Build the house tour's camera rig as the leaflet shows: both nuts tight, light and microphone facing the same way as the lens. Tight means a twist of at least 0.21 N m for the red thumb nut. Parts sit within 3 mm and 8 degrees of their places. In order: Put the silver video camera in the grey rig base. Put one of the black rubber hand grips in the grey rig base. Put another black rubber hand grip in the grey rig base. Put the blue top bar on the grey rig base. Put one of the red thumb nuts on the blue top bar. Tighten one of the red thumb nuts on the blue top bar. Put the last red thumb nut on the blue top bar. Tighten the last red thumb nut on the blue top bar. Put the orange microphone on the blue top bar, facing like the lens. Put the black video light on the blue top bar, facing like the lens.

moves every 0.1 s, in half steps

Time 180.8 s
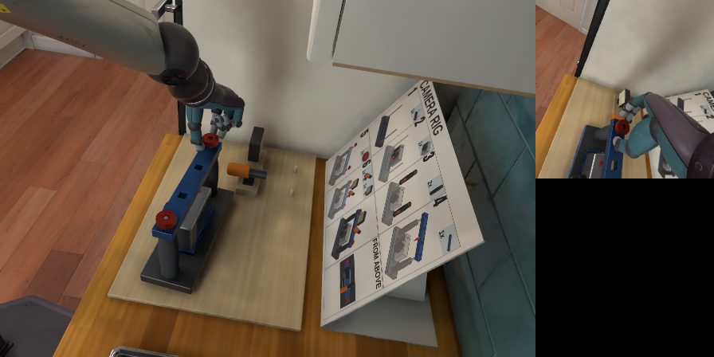C542 R486620403500600499549501587038t515520624i524573625m506574625r490540566l478539559e418518332

hold
hold
R496500498502500499500t500505500i500495500m500495500
R496500498503500498500t500510500
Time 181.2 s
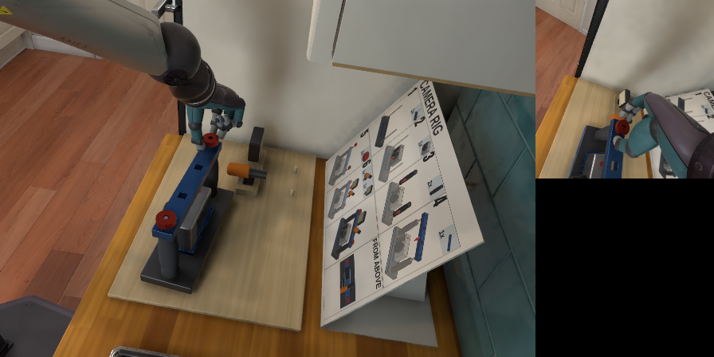C542 R486620403499600499549501587033t515523624i524571625m506571625r490540566l478539559e418519332

Ri500495500m500495500
Rt500503500i500495500m500495500
Rt500498500i500498500m500498500
Rt500505499i499497499m500497499r500500499
Rt501513496i499495498m500494497r500500497l501500498
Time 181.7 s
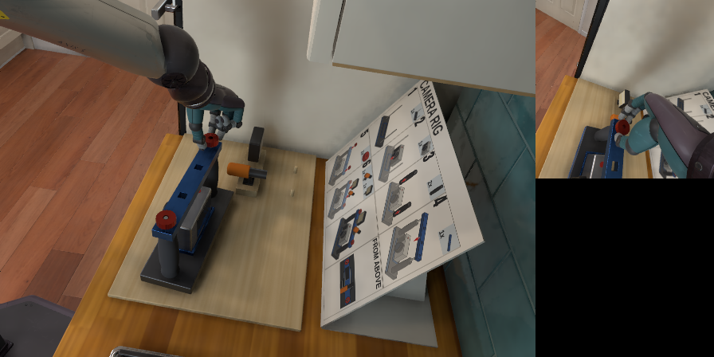C542 R486620403500600500549500587024t515527624i524566625m506567625r490540566l478539559e418519330

Rt501516496i499494498m500493497
R497498499500506500500t501516495i499493498m500492497r500500497l501500497
R497498499500532500500t501515496r500500497
R497498499500562500500i499493498m499491497r500500497l500500498
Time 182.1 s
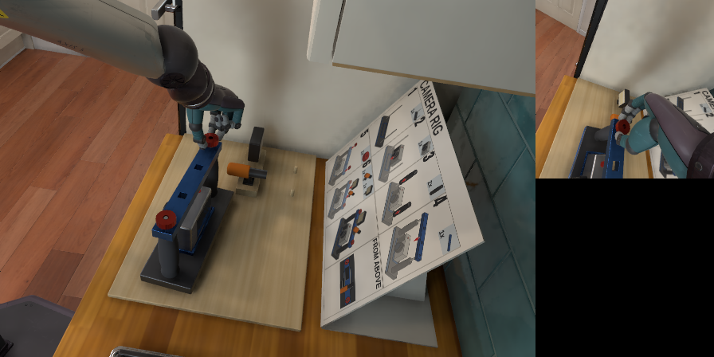C542 R486620403500600500552500585021t515529624i523565625m507567625r490540562l479539556e417518332

R497498499500584500500t501516495r500500497l500500498
R497498499500592500500i499493498r500500497l500501498
R497498499500588500500t502517495m500490497l500501498
R498496497501582497500t503517495i499493498r500501498l500501498
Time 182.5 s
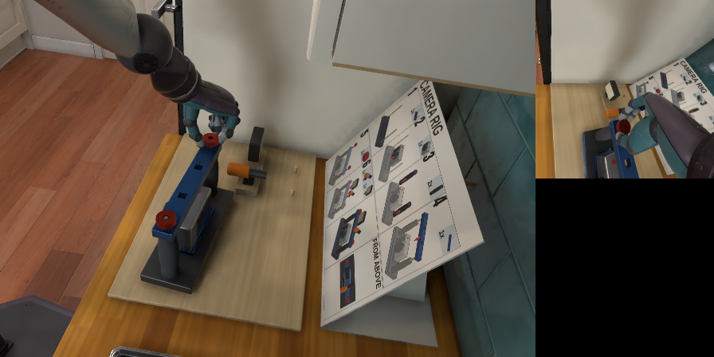C542 R485620403499600500580501560021t514530623i523564624m506567625r490540559l479540554e413504354

R498496497501576497500
R498496497499572498500
R498496497500568500500t504517495r499501499l500501499
R497498495498568501500
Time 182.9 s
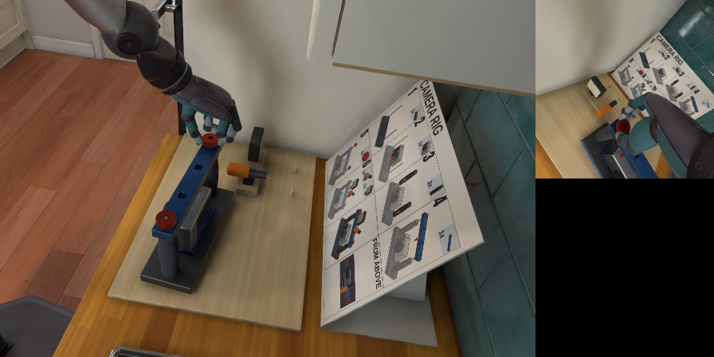C542 R486620403499600501598500520021t514530623i523565625m506567625r490541557l478541552e407498382

R497498495498570501500
R497498495497574499500t502516495i499492498r500501499l500500499
R496498498497582499500
R496498498497588499500
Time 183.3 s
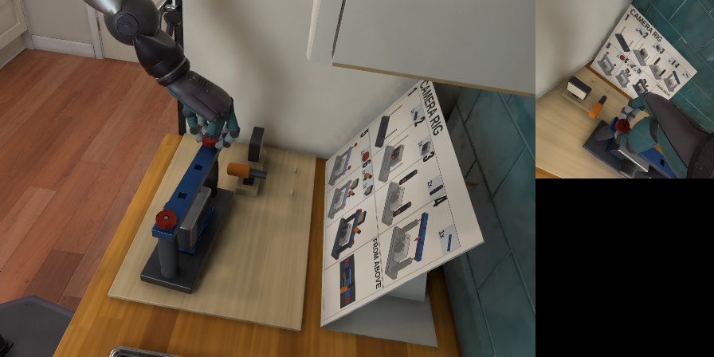C542 R486620403499600501598501482020t517530624i524566625m506567625r490542556l478542551e399503410

R496496498497594499500
R496496498497600499500
R496496498497604499500e454662644
R496496498497608499500t499516495i498491498m500491497r500501500
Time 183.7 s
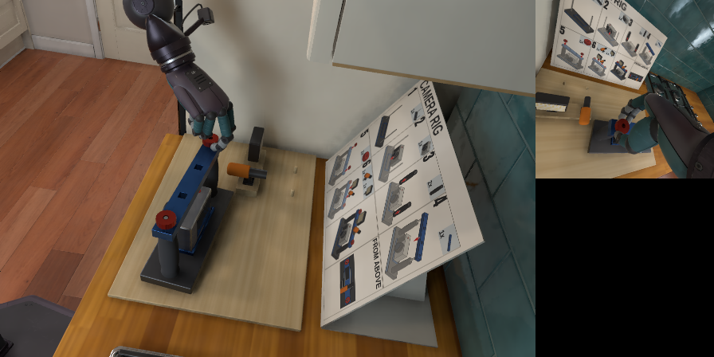C542 R486620403499600501577501436020t517530624i524565625m506566625r490542556l478542551e389523437

R496496498497612499500
R494496499498616501500
R493498497498620501500
R493498497498624501500
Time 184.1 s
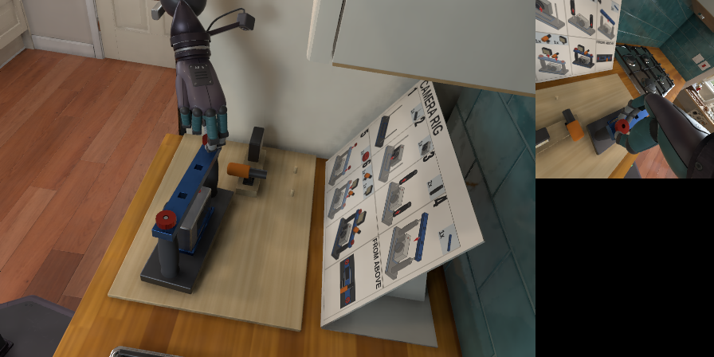C542 R486620403501600501528501404021t516530624i524565625m506566625r490543556l478542551e392542446

R493498497499628503500
R493498497499630503500
R493498497501628502500e612544437
R493498497501620502500
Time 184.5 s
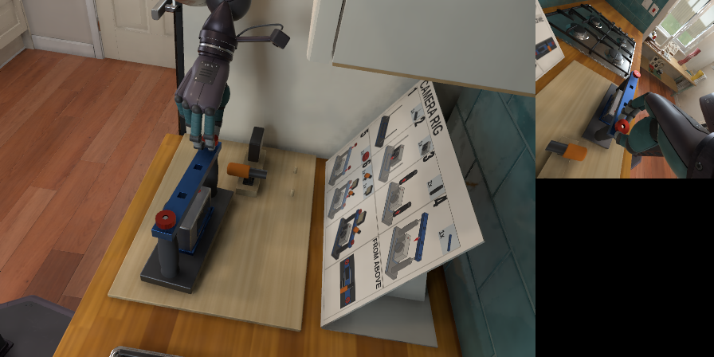C542 R486620403501600500462501407021t516530624i524565625m506566625r490543556l478542551e407551441

R493496497501588502500
R493498497502552503500t499517494
hold
hold
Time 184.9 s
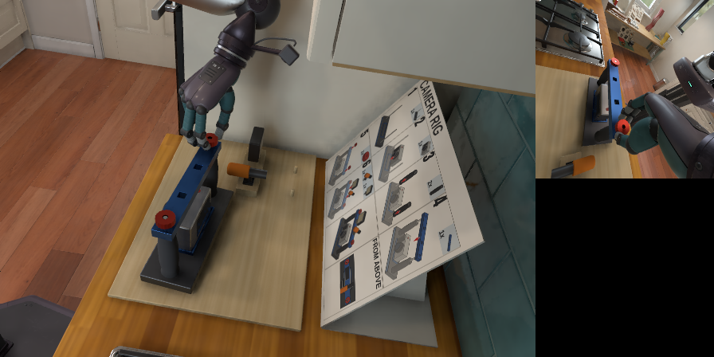C542 R486620403501600500431500428021t515529624i523564625m506566625r490543556l478542551e416553434

hold
hold
Rt500514496i499495498m500494497
Rt500505499i500498499m500498499
R494498499500496500500t500499500i500501500m500501500
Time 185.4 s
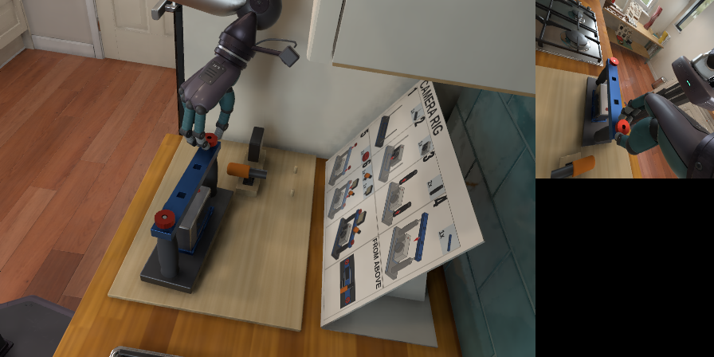C542 R486620403500600500430500429021t515528624i524564625m506566625r490543556l478542551e416553434

R494496499500494500500t500497500i500503500m500503500
R494492499500482500500t499496499i500505500m500506500
R497488499502466499500t499494499i500508500m500507500r500498503l501499504
R497490499502434499500t499494500r500499503l500499503e448486541
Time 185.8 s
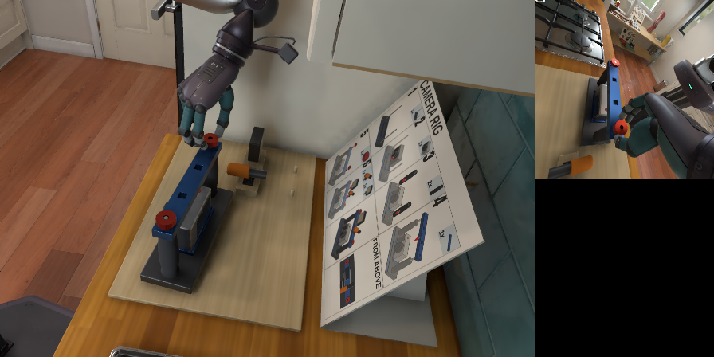C542 R486619403500600500435500424032t515523624i524569625m506571625r490543557l478541552e414553435

R497492499500404500500t500497501r500498507l501498506e419478556
R497496499500380500500t500500501r500500504l500499503e398472563
R497496499497368499500r500500504l500500503
R496496498497366499500r500500502l500500502
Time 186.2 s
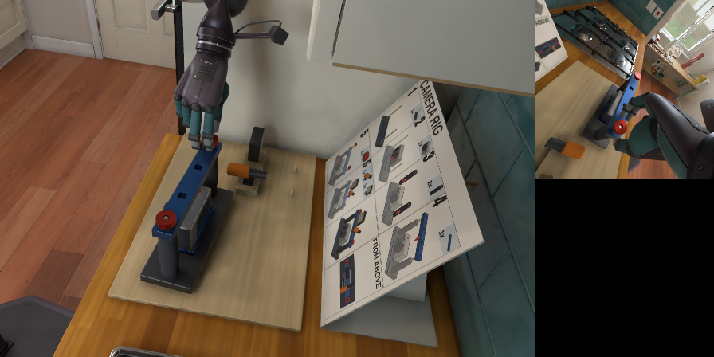C542 R486619403500600502483502401038t515520624i524573625m506574625r490541563l478540557e402548443

R496496498497366499500r500500502l501499502
R496496498499370498500l501500501
R496498498498374497500r500499501l501500501
R494498499498380497500r500499501l500500501
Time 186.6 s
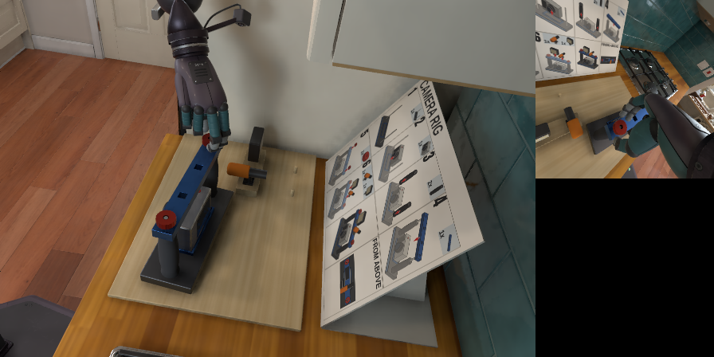C542 R486618403499600502542502409038t515520624i524573625m506574625r490541565l479539559e389535445

R494500499498386497500
R496500498499390498500r500500501
R496500498501396497500
R497496499501404497500
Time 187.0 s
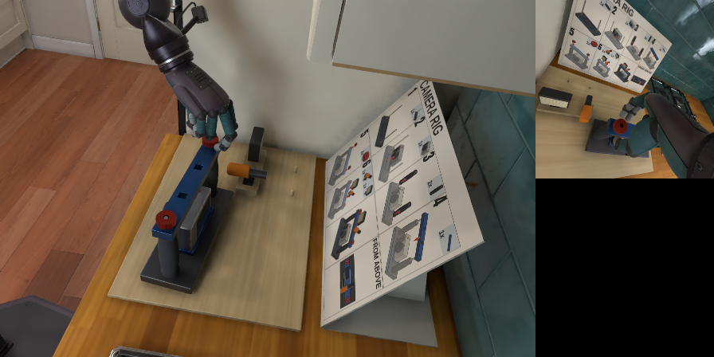C542 R485620402498600500589502455038t515520624i524573625m506574625r490540566l479539560e392514429

R498494501499412496500
R499490503501420494500
R499490503502426496500
R499490503502430496500
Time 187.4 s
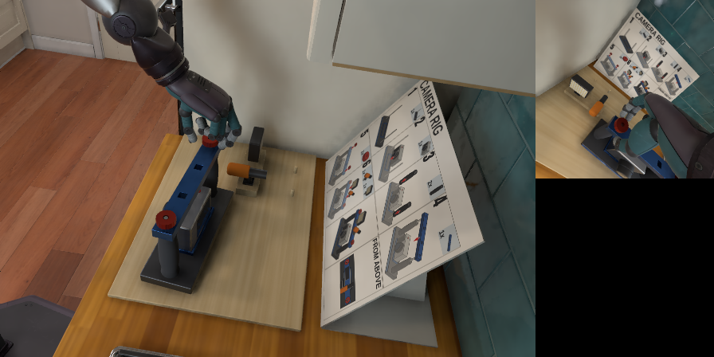C542 R485620402499600499600501493038t515520624i524573625m506574625r490540566l479539560e402500400

R500490500502432496500
R500490500502432499500
R500492500502430499500
R500492500502422499500
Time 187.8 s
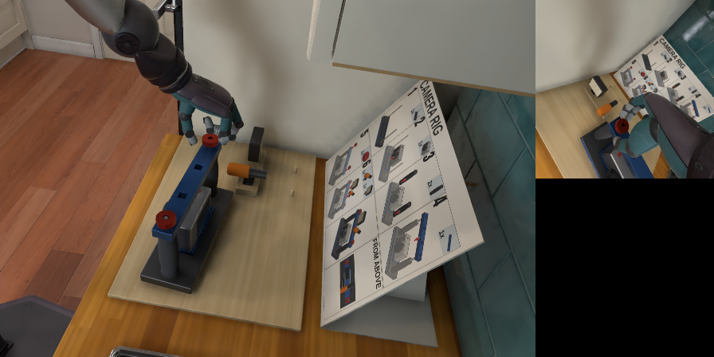C542 R485620403499600499596501529038t515520624i524573625m506574625r490540566l479539560e409498373

R499492498503412498500e537562294
R501492497503400498500
R502490496504390499500
R502490496504382499500
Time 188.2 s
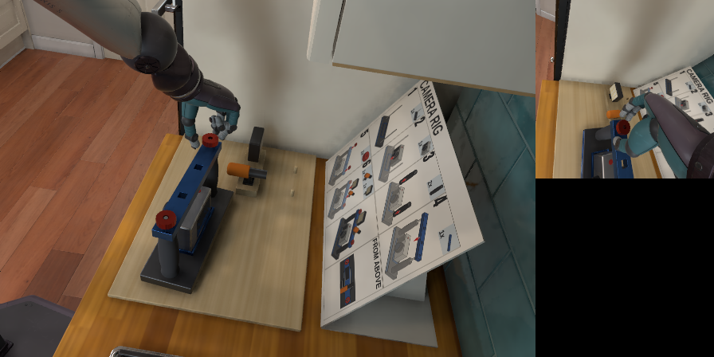C542 R485620403499600498568502574038t515520624i524573625m506574625r490540566l479539560e415508345

R504490495504376499500
R503492493504372499500
R500496493503370501500
R498498494503368501500
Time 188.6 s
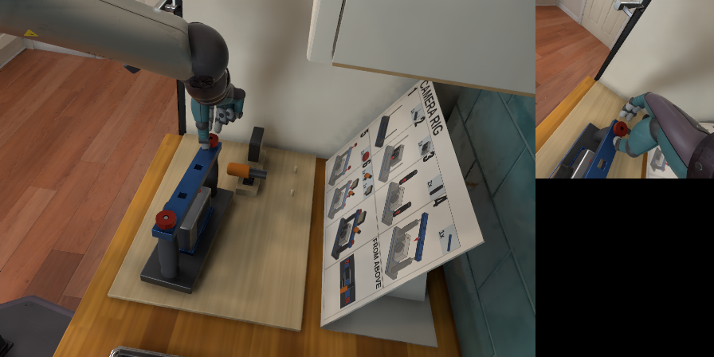C542 R486618403501600499508501600038t515520624i524573625m506574625r490540566l479539560e423527329

R497500495501364502500
R496500498501360502500
R496500498499356503500
R496502498499368503500
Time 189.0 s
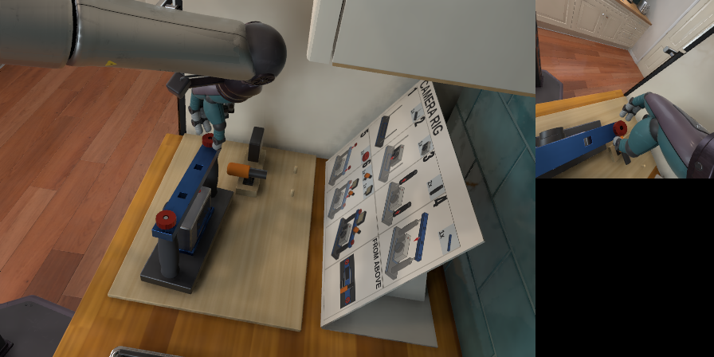C542 R486619403502600500440501580038t515520624i524573625m506574625r490540566l479539560e434541337

R496508498499394503500
R496510498499428503500
R495508496498458501500
hold
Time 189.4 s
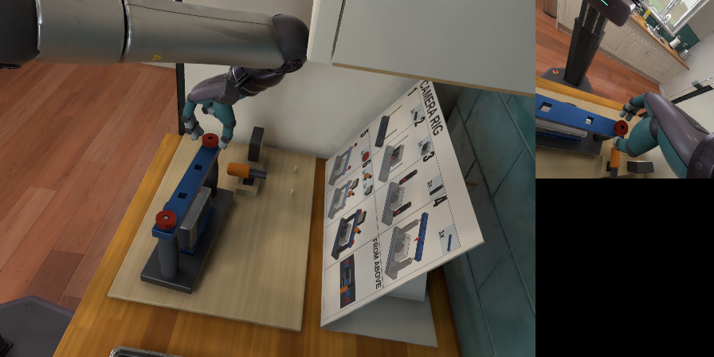C542 R486620403500600501410500544038t515520624i524573625m506574625r490540566l479539560e440547348

hold
hold
hold
Rt500505500i500495500m500494500
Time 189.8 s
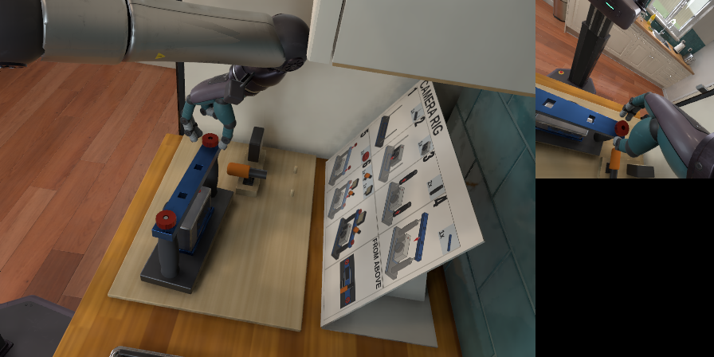C542 R486620403500600501409500541037t515520624i524573625m506573625r490540566l479539560e440547349

Ri500491500m500490500
Rt500505500i500494501m500495500
Rt500505500i500496500m500496500
Rt500502500i500501500m500499500
Rt501508498i500498499m500496499r500500498l500500499
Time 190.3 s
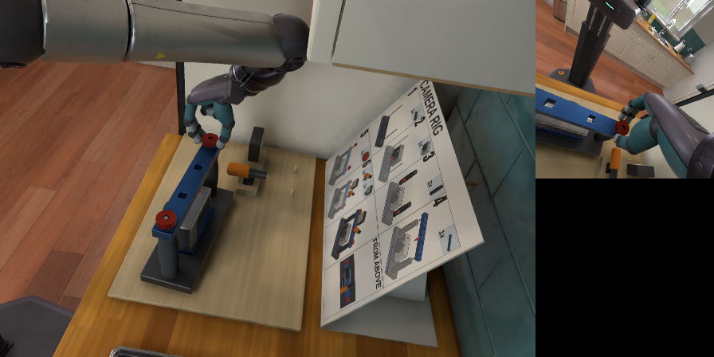C542 R486620402500600500409500541025t515525625i524566625m506565625r490540566l479539560e440547349

Rt502515495i499495498m500494497r500500497l501500497
Rt501513497i499495499
Rt501514496i499496499m499494498r500500497l501501497
Rt501516496i499495499m499493498r500500497l501500497
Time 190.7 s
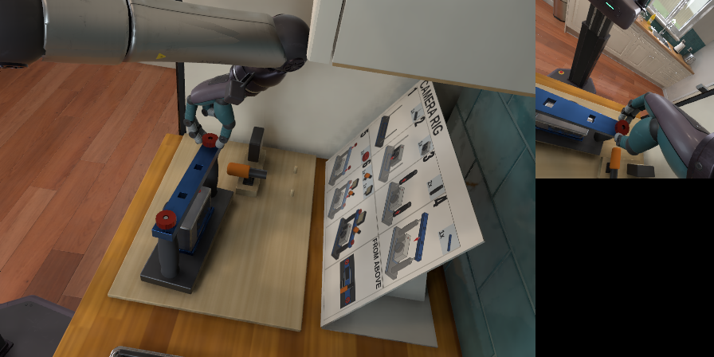C542 R486620402500600500409500541022t515527624i523564625m506564625r490540562l479540556e440547349

Rt502518494i499494498m499493497l500500498
Rt502518495m500493497r500500497l500500498
Rt502520494i499493498m500491497l500500498
Rr500501497l500501498
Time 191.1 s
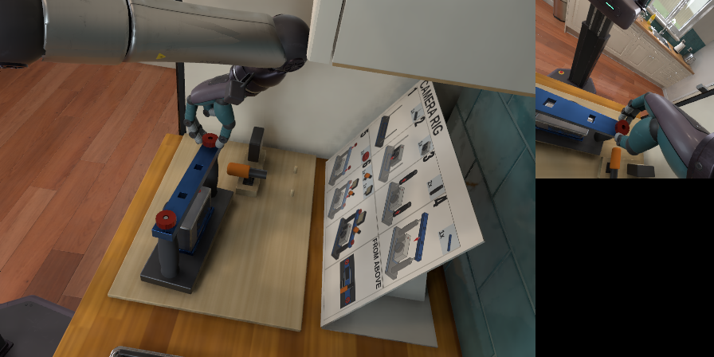C542 R486620402500600500409500541021t515527624i523564624m506564625r491540559l479540553e440547349

Rl500501498
R496498501500508500500
R496498501500544500500r499501498l500501499
R496498501500586500500
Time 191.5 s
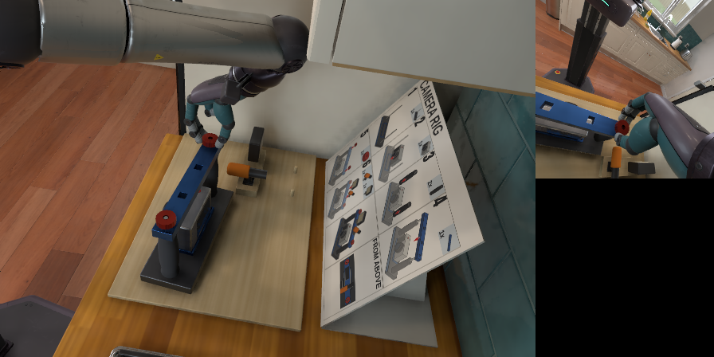C542 R486620403500600500413500549021t515527624i523563624m506563625r490542557l478541552e440547348

R496498498500622500500
R496496498503638501500t501517496i500494499m500493498r500502499l500501499
R496496498503642501500t501519495m500492497
R496496498503640501500i499493498
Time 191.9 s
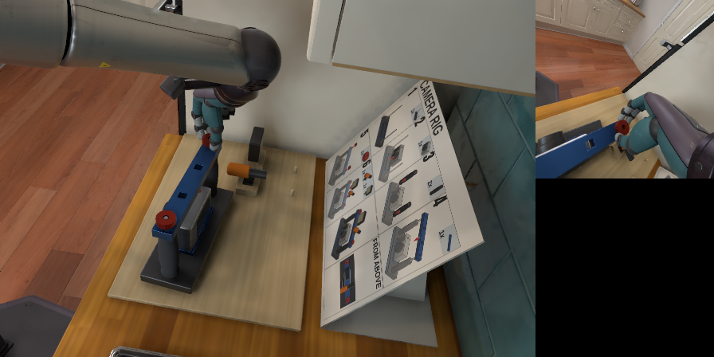C542 R486620403500600499464501593021t514527624i524563625m506564625r490543556l478542551e431539334

R496498498503638501500t502518495i499494498
R496498498503636501500t502516495i499495498m500492497
R496498498502634499500t502514496i499496499m500493497
R496498498502632499500
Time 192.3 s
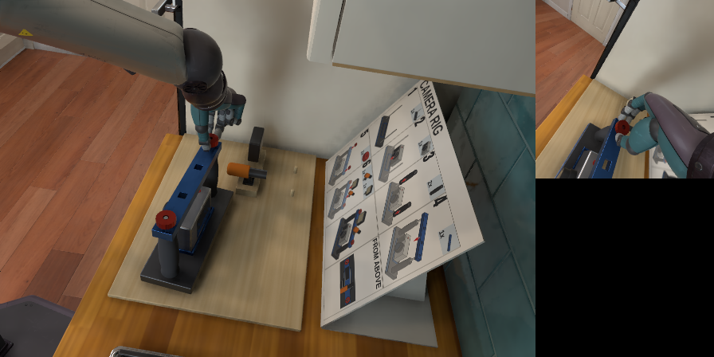C542 R486620403499600500534501594021t514527624i524564625m506564625r490543556l478542550e421524331

R494498499502628499500
R496498498502624499500t503516496i499494499m499491497
R495498496502612499500t504517495i499494498
R497498495501598497500i499493498m500490496
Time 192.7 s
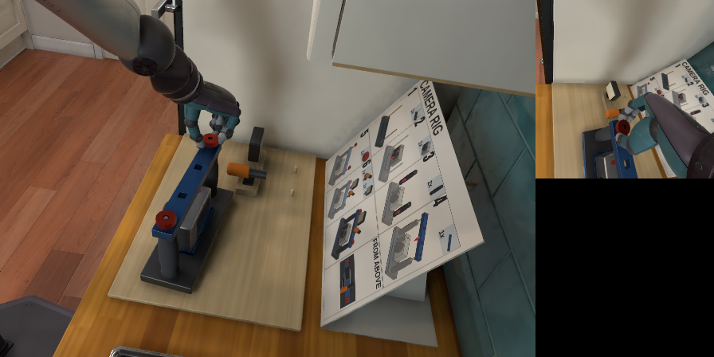C542 R486621403499600501583501556021t513528624i523564625m506565625r490543556l478542550e414505351

R497496495501586497500
R495496496499578498500m500489496
R495496496499574498500t503517495i499492497
R495496496497572499500
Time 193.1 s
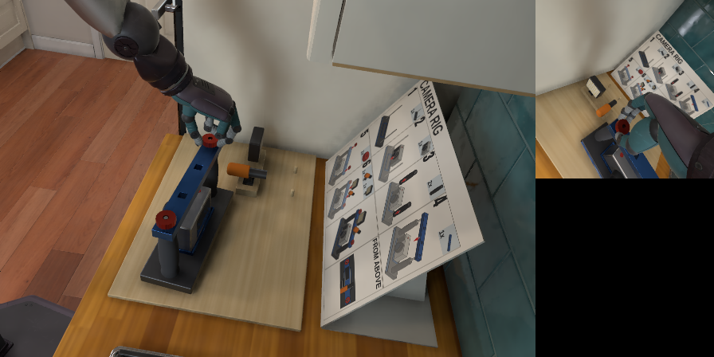C542 R486621403499600501598500518020t515529624i524564625m506565625r490543556l478542550e408498379

R495498496497572499500
R496498498497572499500
R496496498499578498500
R496496498499584498500
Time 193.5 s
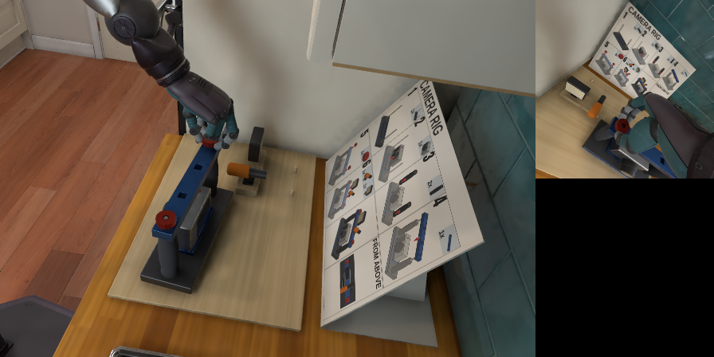C542 R486621402499600501598501480020t517529624i524565625m506565625r490543556l478542550e399503409

R497494499499590498500t500516495i498489497
R496494501497594499500
R496494501497598499500
R496494501497602499500t498516495i498490497
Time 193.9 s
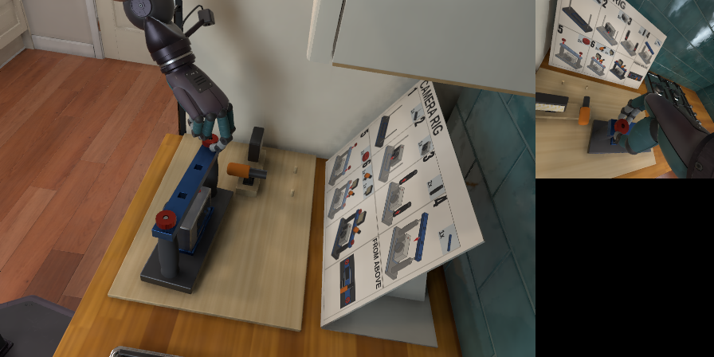C542 R486621402499600501577501436020t517529624i524565625m506564625r490543556l478542550e389524438

R496494501497608499500
R496496501497614499500
R496496501498622501500
R496496498500626500500
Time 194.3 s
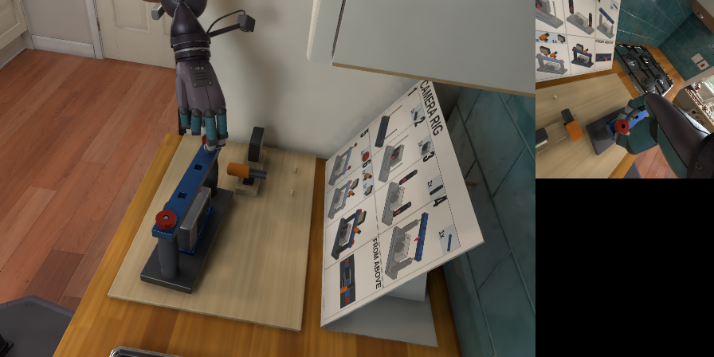C542 R486620403500600501527501404020t516529624i524564625m506564625r490543556l478542550e390545448

R496496498500630500500
R494496499500632500500e608552452
R494496499501634502500
R493496497501630502500
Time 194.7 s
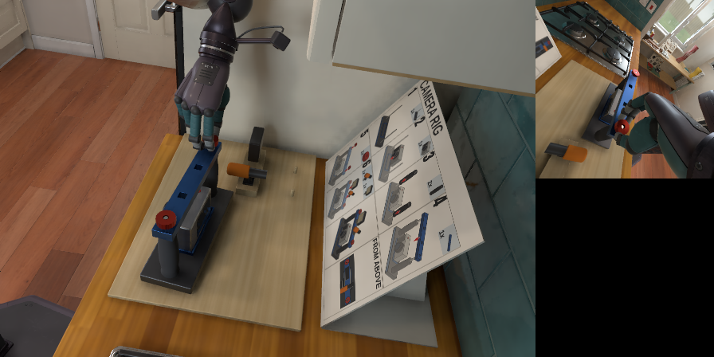C542 R486620403501600500459501409020t515528624i524564625m506564625r490543556l478542550e405554443

R493496497499600503500
R493496497499562503500
Rt499518495
hold
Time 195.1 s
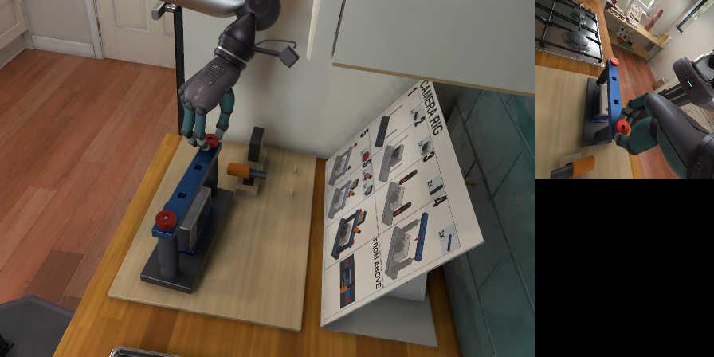C542 R486620402500600499430500428021t515527624i524563624m506563625r490543556l478542550e416556435

hold
Ri499493498m500492497
Rt500515496i499494498m500493497
Rt500506499i499498500m500497499
R496496501502498499500t500499500i500501500m500501500
R496496501502496499500t500497500i500503500m500503500
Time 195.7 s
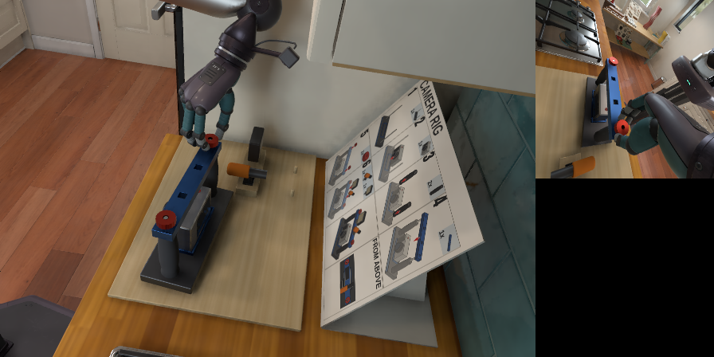C542 R486620402500600500430500429023t515526625i524564625m506564625r490543556l478542550e416556434

R496496501502494499500t500496500i500505500m500505500
R497494499500484500500t500494500i500508500m500508500r500498504l500498503e490502510
R499490498500472500500t500496500l500499503
R499488498500442500500r500498507l501498506
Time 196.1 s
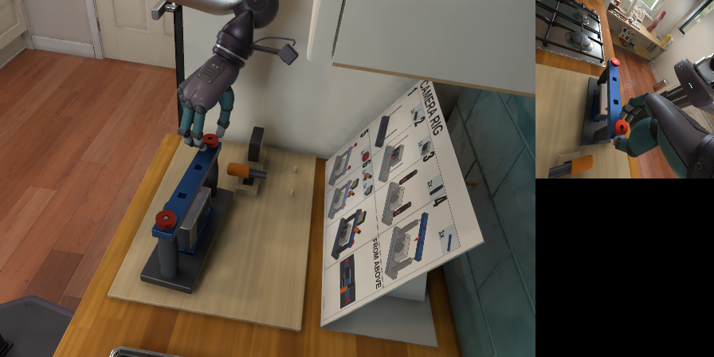C542 R486620403500600500434500425036t515520624i524572625m506572625r490542559l478541553e415555436

R499490498500412500500r500500504l501499503e426490554
R496494498500386500500m500501500r500500504
R496496498499372498500r500500502l500500502
R496496498499366498500r500500502
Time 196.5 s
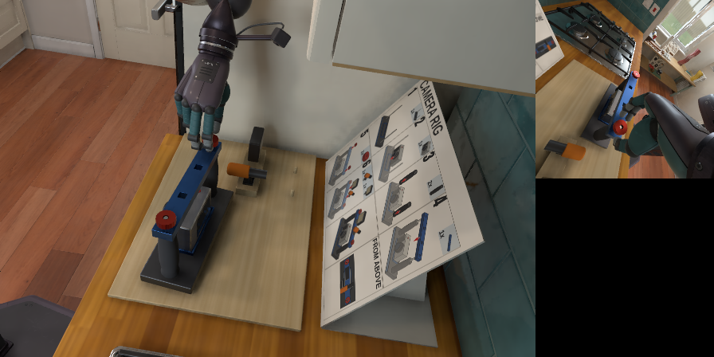C542 R486619403500600502479502402038t515520624i524573625m506573625r490541564l478540556e403552444

R496496498496366498500r500500502e396440536
R494496499496370498500l500500502
R494498499496376498500r500499501
R494496499498384497500r500499501
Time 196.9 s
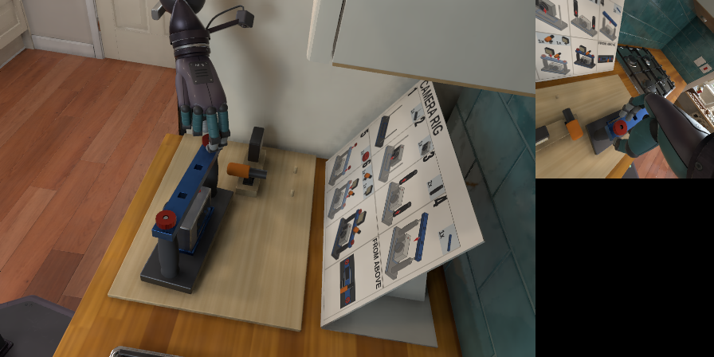C542 R486619403499600501546502411038t515520624i524573625m506574625r490541566l478540559e389541447

R496498498498390497500
R496498498499394498500
R496500498499400498500
R496498498501404497500
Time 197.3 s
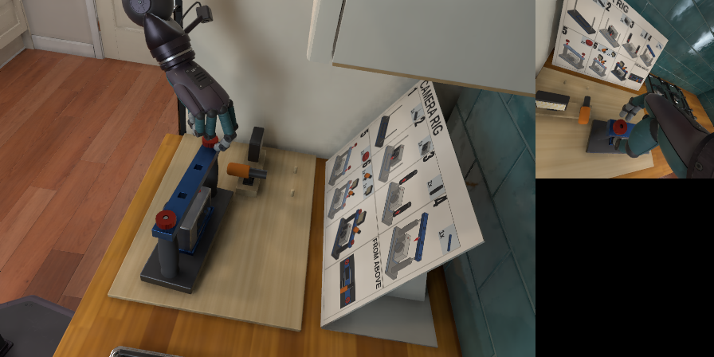C542 R486619402499600500583502444038t515520624i524573625m506574625r490540566l478540559e390519435

R497498499501410497500
R497494499502416496500
R498490501501424494500
R501488502502430496500
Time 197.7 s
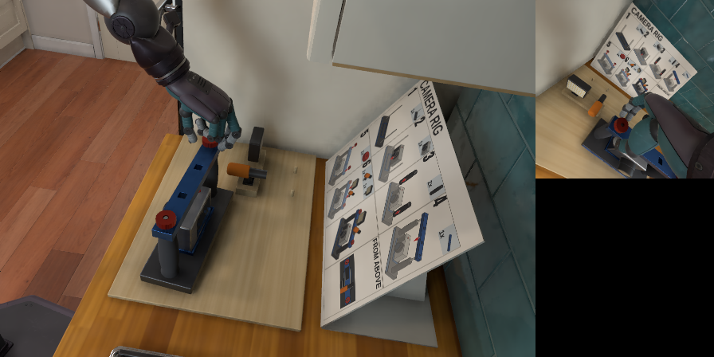C542 R485620402498600500599502488038t515520624i524573625m506574625r490540566l478540559e401501405

R501488502502432496500
R501490502501432497500
R500492500502430499500
R500492500502422499500
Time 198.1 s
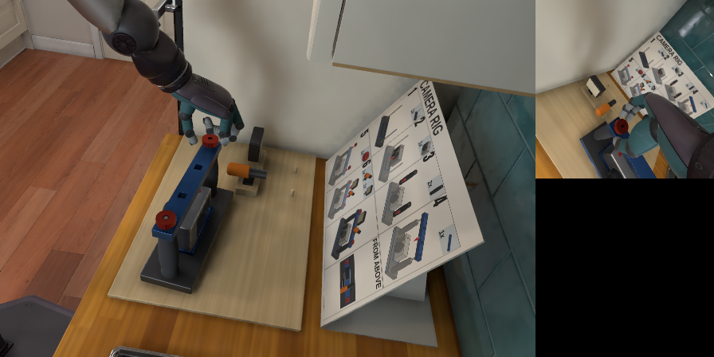C542 R486620403499600499597501524038t515520624i524573625m506574625r490540566l478540559e408498377

R499494498503412501500e541548296
R499494498504398499500
R501492497504386499500e541594311
R499492496504376499500e545610340
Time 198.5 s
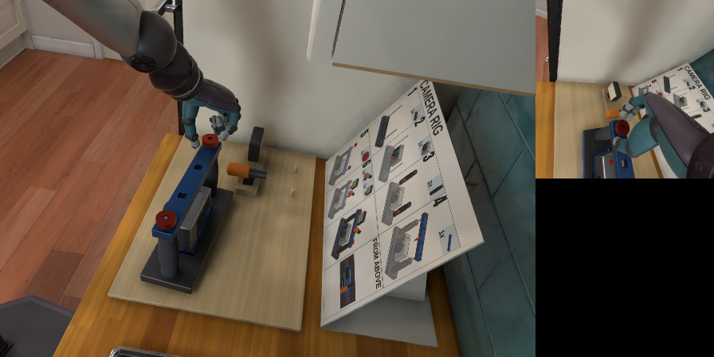C542 R485620403499600498576502565038t515520624i524573625m506574625r490540566l478540559e414506348

R501492494504370499500e549616381
R498496494504368499500
R498498494503368501500
R497500495503366501500
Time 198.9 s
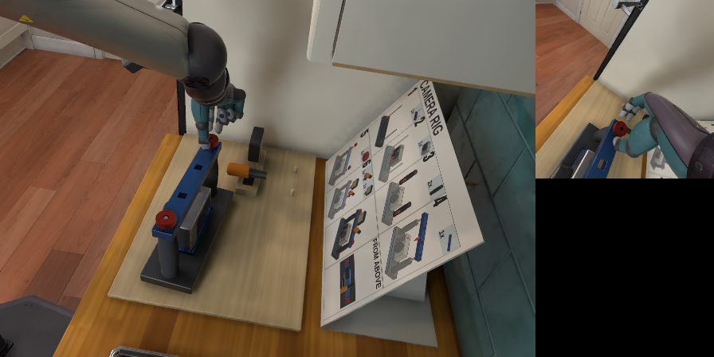C542 R486619403501600499510500599038t515520624i524573625m506574625r490540566l478540559e422523334

R497500495501362502500
R495502496499358503500
R495502496499354503500
R494504499498366504500
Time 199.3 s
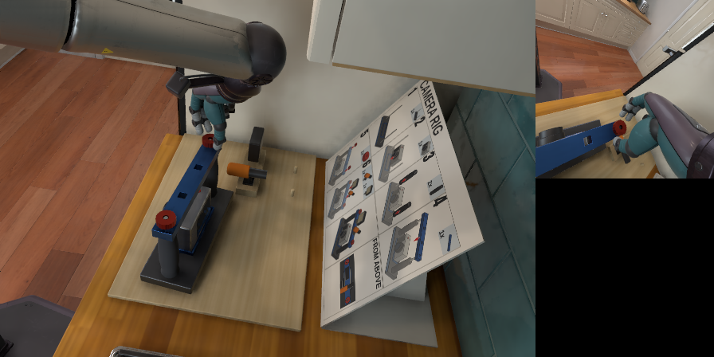C542 R486619403502600501441501581038t515520624i524573625m506574625r490540566l478540559e433537340

R494510499498392504500
R494512499498426504500
hold
R495504496498480501500
